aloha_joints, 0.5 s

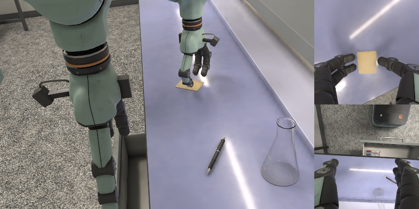R joints 3 28 -1 101 -41 61 -95, 582 -310 207, 0 0 -100, 0 100 0, 152, tips 0 -92 177, 15 90 178, -15 90 178. L joints 2 76 -2 38 -42 78 41, 797 240 30, 0 0 -100, -54 -84 0, 57, tips 0 40 166, 15 -39 167, -15 -39 167. Torso joints 539. Camera 670 -721 578, -1 84 -55, 99 -6 -11
[0.034, 1.324, -0.040, 0.667, -0.727, 1.367, 0.709, 0.37, 0.000, 0.040, 0.166, 0.015, -0.039, 0.167, -0.015, -0.039, 0.167, 0.055, 0.496, -0.026, 1.761, -0.718, 1.058, -1.659, 1.00, 0.000, -0.092, 0.177, 0.015, 0.090, 0.178, -0.015, 0.090, 0.178, 0.539]

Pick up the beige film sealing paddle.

[0.047, 1.374, -0.041, 0.630, -0.721, 1.348, 0.710, 0.38, 0.000, 0.040, 0.166, 0.015, -0.040, 0.167, -0.015, -0.040, 0.167, 0.055, 0.498, -0.026, 1.758, -0.718, 1.060, -1.660, 1.00, 0.000, -0.092, 0.177, 0.015, 0.090, 0.178, -0.015, 0.090, 0.178, 0.539]
